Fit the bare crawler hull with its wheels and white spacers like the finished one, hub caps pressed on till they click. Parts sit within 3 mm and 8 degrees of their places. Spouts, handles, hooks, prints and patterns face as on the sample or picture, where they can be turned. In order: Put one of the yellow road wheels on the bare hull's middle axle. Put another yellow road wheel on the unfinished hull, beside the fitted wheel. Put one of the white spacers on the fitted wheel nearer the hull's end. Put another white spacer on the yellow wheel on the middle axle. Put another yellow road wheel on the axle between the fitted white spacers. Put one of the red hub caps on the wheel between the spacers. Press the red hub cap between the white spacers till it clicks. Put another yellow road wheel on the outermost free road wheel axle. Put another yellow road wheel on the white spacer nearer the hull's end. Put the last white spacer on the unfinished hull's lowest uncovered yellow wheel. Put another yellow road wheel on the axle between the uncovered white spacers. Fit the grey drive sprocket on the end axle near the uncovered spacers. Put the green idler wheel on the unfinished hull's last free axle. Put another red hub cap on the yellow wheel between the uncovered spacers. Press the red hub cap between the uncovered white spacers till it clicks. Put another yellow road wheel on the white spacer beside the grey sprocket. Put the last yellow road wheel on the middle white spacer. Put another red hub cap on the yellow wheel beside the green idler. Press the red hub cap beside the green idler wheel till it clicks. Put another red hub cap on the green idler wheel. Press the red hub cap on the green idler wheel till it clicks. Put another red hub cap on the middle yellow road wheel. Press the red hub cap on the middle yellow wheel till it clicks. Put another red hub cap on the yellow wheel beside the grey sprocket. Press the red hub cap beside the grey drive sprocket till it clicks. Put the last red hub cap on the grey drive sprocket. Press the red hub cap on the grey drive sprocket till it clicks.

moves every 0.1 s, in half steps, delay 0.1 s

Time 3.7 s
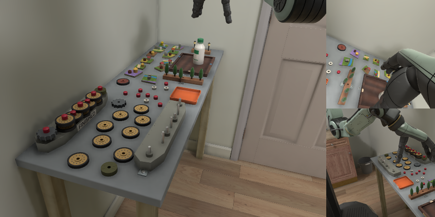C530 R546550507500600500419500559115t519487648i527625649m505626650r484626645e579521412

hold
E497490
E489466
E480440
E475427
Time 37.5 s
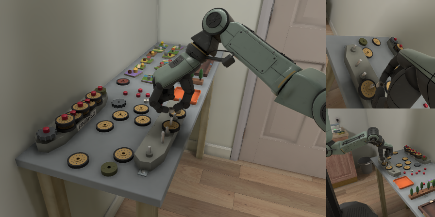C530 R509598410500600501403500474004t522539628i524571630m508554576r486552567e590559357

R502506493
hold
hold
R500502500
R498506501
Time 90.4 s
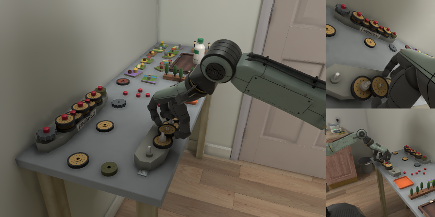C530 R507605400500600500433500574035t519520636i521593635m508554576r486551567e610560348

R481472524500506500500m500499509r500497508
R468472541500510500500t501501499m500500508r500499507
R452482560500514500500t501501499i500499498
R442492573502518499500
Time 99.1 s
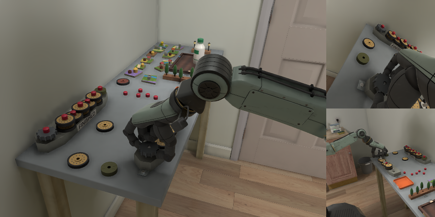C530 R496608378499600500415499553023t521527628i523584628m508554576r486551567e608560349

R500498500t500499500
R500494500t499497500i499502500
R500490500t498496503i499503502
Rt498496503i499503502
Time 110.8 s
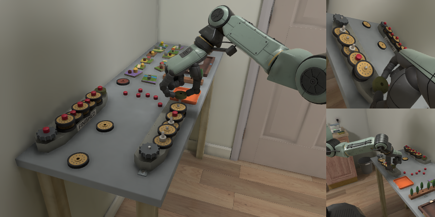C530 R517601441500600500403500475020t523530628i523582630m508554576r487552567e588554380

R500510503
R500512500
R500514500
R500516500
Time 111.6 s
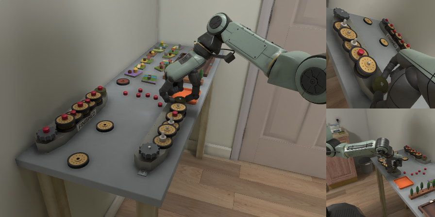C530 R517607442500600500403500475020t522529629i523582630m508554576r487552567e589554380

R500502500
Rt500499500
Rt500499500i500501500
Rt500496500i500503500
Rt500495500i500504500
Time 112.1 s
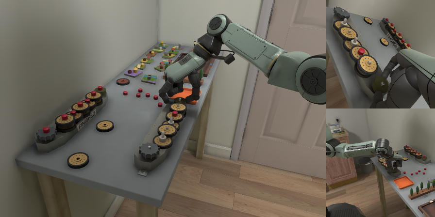C530 R517607442500600500403500476023t522527629i523585630m508554576r487552567e589554380

Rt500497500m500500501r500499501
Rm500499506r500498506
R500496500i499500500m500498509r500497509
R500492500m500498509r500498509
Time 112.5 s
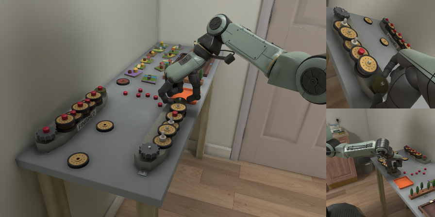C530 R517607442500600500403500476028t522524629i523588630m508554579r487550570e589554380

R498488501m500500507r500499506
R496486501m500500505r500499504
R483488510
R467490522t500501500i500499500m500500502r500500502
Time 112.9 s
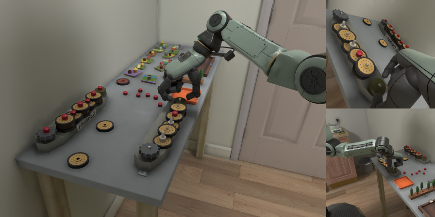C530 R516604442500600501403500476027t522524629i522588630m508552588r487548579e587554381

R448496533t500505500i501496500
R436504542500498500500t500508500i501492500
R444510536t500510500i501490500
R465512523t500508500i500495500
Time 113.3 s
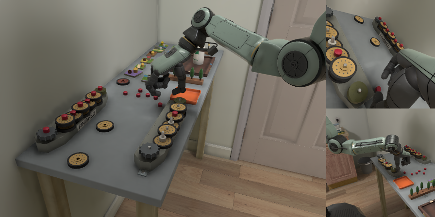C530 R505604450500600500403500474019t522530629i523582631m508553589r487549580e581549389

R483508510t500502500i500499500
Rt500497499i500498499m500500499r500500499
R500500500t500495500i500498500m500500501r500499500
Rt500499500
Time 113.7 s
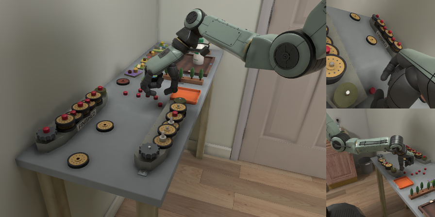C530 R501606452500600500403500475014t522532628i523577630m508553589r487548579e577546393

Rt500504500m500500501r500500501
hold
R500516500t500501499i500498499m500500499r500501499
R498538501t500499500i500499500m499500500r500500499
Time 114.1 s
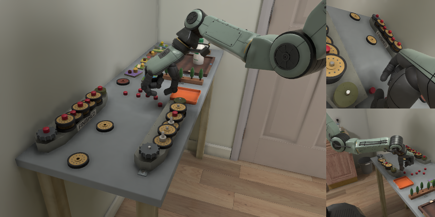C530 R501606452500600501403500475011t522535629i523577631m508552590r487548580e577546393

R498546501
R500540500t500502500i500498500m500500499r500500499
R500528500t500502500i500498500m501500500r500500501
R500516500t500505500i501495500
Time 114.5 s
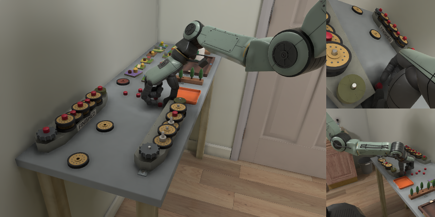C530 R501616452500600500403500475009t522535628i524575630m508552589r487549579e576545394

R500506500t500504500i501495500m500500501r500500501
Rt500504500
Rt500499500i500496501
R502504499t500499499i500499500m500500499r500500499
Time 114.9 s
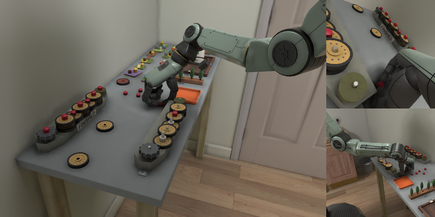C530 R501616452500600500403500475004t522538629i525571630m508552590r487548580e576545394

Rt500502498i500498498m500500497r500500497
Rm500499496r500500496
R502498499t500505498i500497499m500500496
R500492500m500500496r500500496
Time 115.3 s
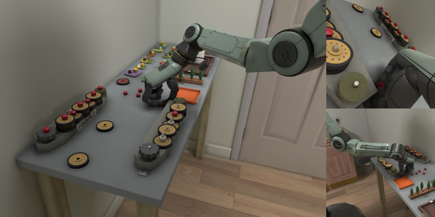C530 R501616452500600500403500475003t522539628i524570629m508552586r487549576e576545394

R500484500t501503500m500500496
R500476500t501501500i500498500m500500496r500500497
R500464497m500500497r500501497
R501452492500502500500m500501498r500501498
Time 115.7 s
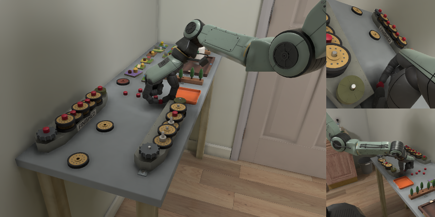C530 R501611452500600501403500475004t522538628i524570630m508552581r487549572e577546393

R503450473500508500500m500501500r500501500
R505450452499514498500
R507456435497520500500t500503500
R509468421498526501500t500503499i500497498m500500499r500501499
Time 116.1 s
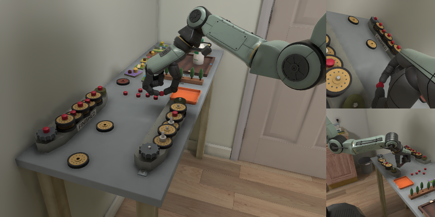C530 R502600443500600500401500485004t522538628i524570630m508553581r487550572e582552383

R511482410500528500500t500504499m500500498r500501498
R512492405499530498500i501496498m500500497r500501497
R512498402499530498500m500501497r500501497
R511502400500530500500t501504499i501496499m500501497
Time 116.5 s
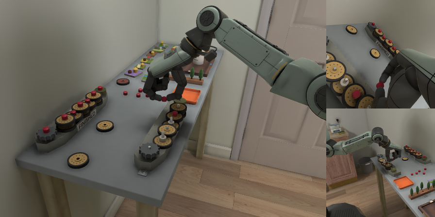C530 R505597422500600500400500507004t522539628i525569630m508553578r487551569e593558363

R510504406498530501500r500501498
R509508414498528501500
R508512430500522500500
R505516456500512500500
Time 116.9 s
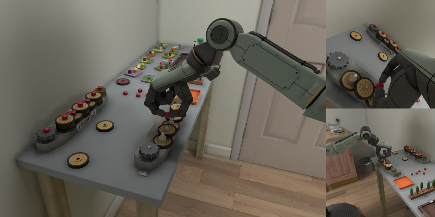C530 R507599403500600501404500528004t522539629i525569631m508554576r487552568e605560350

R502516479498506501500
hold
Rt500502499i500497498m500500501r500499501
Ri500498499m500499503r500499503
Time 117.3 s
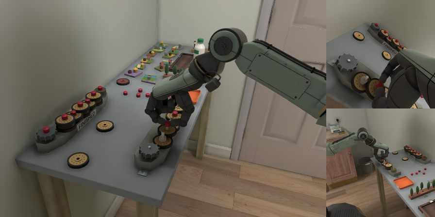C530 R507601400500600500405500531004t522539629i525569631m508554576r487552568e608560348

Rm500499504r500498504
R500502500m500499504
Rr500499502
R498504501
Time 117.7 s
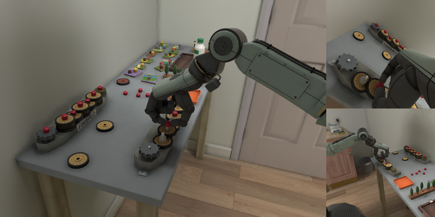C530 R507601400500600500405500530004t522539628i524569631m508553581r487550572e607560348

R498510501
R500512500
hold
R500500500
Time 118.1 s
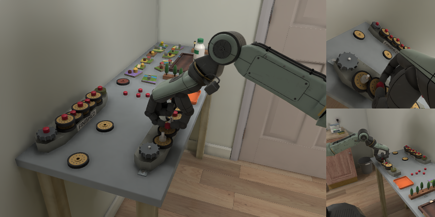C530 R507603401500600500405500530004t522539628i524569630m508553581r487550572e608560348

R500502500
R500504500
R500504500
hold
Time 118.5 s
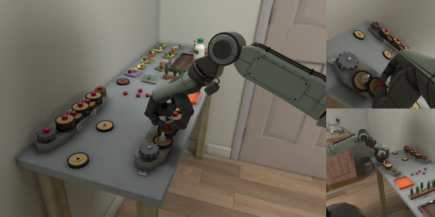C530 R507603401500600500405500530004t522539628i524570630m508553581r487550572e608560348

hold
R500502500t501502500m500500501r500500501
R500504500t500501500i500499500
Rt500499500i500501500m500500499r500500499
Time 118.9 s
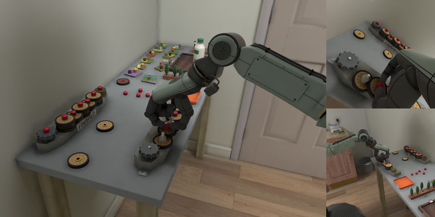C530 R507604401500600500405500530004t522538629i524570631m508553582r487550573e608560348

R502498499m500500499r500500499
hold
R500496500t500499500i500501500
R500492500t500497500i500502500
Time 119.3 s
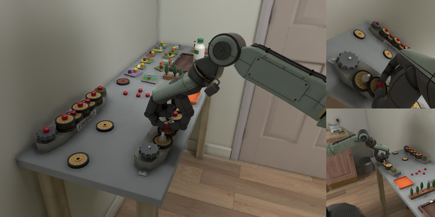C530 R507604400500600500405500530005t522538629i524571631m508553581r487550572e608560348

R500488500i499504500
R504486499t500498500m500500502r500500502
R510486500t500501500i499503500m500500505r500499504
R519490499m500500507r500499506
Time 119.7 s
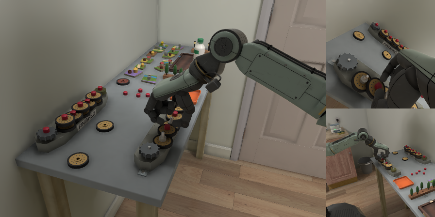C530 R508601400500600500405500530010t522535629i524575631m508553583r487549573e608560348

R525496497m500500506r500499505
R518502497r500500504
R507508500m500500502r500500502
R503514500
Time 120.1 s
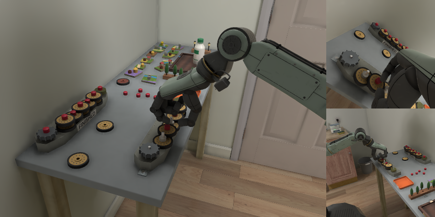C530 R512601400499600500405500530009t522536628i523576631m508553589r487549579e611560346

R502518499
R505526496i500501501
R508536497
R509546496i499503503
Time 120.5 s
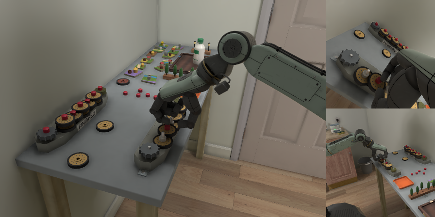C530 R511602400497600501405497531008t522536628i524575627m508553589r487549579e611560346

R512550493i499503505
R514548492
hold
Ri498503509
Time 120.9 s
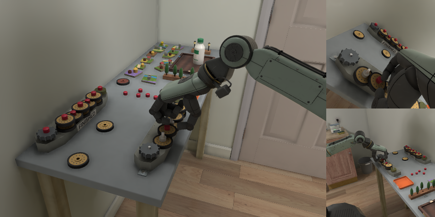C530 R511603401495600501405495531008t522537628i525575624m508553589r487549579e612560345

Ri498503510
R511542492i498504511
R510528493i498505512
R508514494i497506512
R505500496i498506510
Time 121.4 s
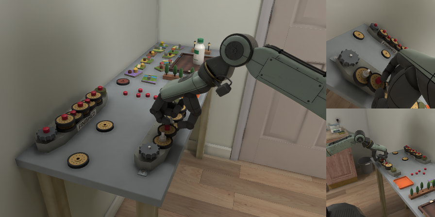C530 R511602400496600500405496531008t522537628i524574630m508553589r487549579e612560345

R502488499t501498500i498508507
R499486498t501494501i498513505
R492486499t501491502i498516501
R474484492500502497500t500490501i500509495
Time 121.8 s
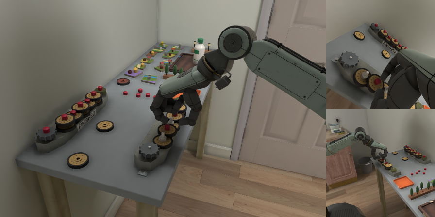C530 R511598400499600500405499530019t523532629i521587637m508553589r487549579e610560347

R453484483t499489503i500506497
R429490475500504500500t497490505i499504501
R413498469500504500500t498494504i499503503
R409502467500504500500t499497503
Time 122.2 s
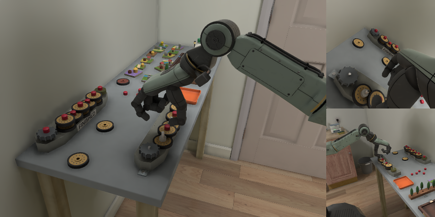C530 R499596395500600500406500533034t521520633i521593635m508553589r487549579e604560350

R408500466501506502500
R408498466
R408500466498504501500
R408504469498506501500
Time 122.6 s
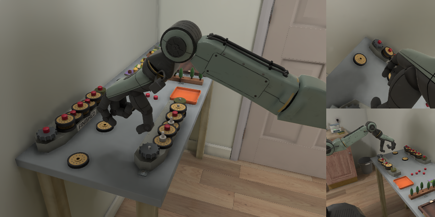C530 R476596387501600500407501537035t521519635i521594636m508553589r487549579e586558356

R408512469
R413524469501504502500
R423534472500506503500
R443534480500504503500
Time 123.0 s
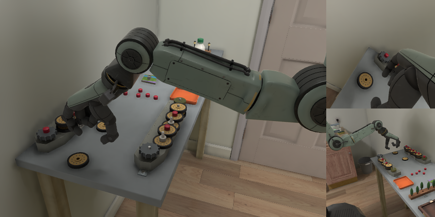C530 R457601380501600500408501540035t521519635i521594636m508553589r487549579e570554356

R466526488
R486514495
R497504500
hold
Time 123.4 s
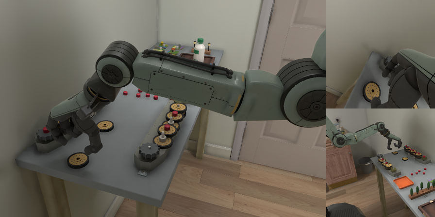C530 R452605378500600500409500541035t521519635i521594636m508553589r487549579e566552356

hold
hold
hold
R501524502
R500546503
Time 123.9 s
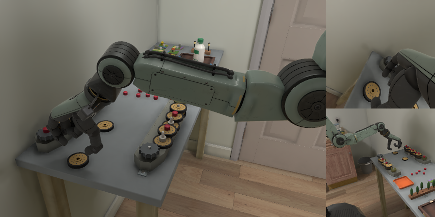C530 R452607379500600500409500541035t521519635i521594636m508553589r487549579e566552356

R498548501
R498538501t500502496i500498497
R502528499t501505493i501495494
R502520499t501505494
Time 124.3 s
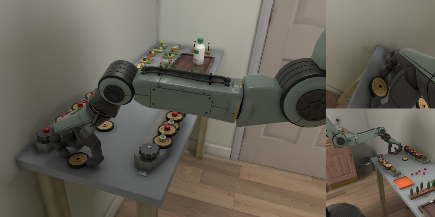C530 R452615379500600500409500541032t521521632i521592633m508553589r487549579e566552356

R502514499t501504497i501495497
Rt500499502i500499501
R502508499t499501503i500496501m500500498r500500498
Rt499503502i500495501m500500496r500500496
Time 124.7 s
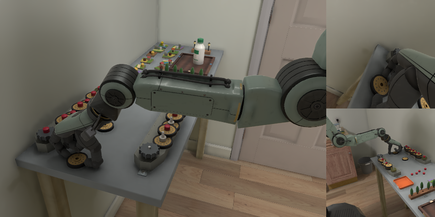C530 R452616379499600500409499541030t522523630i522590631m508553589r487549579e566552356

hold
Rt500504499i501494498m500500496r500500496
R503504500m500500496r500500497
R504498499
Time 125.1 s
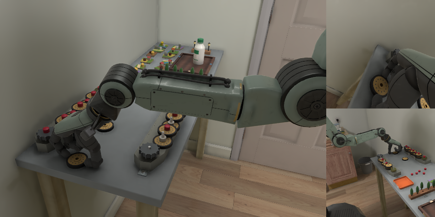C530 R452616379500600500409500541029t522523630i522589631m508553584r487549574e566552356

R507490500m500500496r500501497
R512478503500502500500
R530466508500506500500t500505499i500496499m500500496r500501497
R548456512500510500500m500500497r500501497
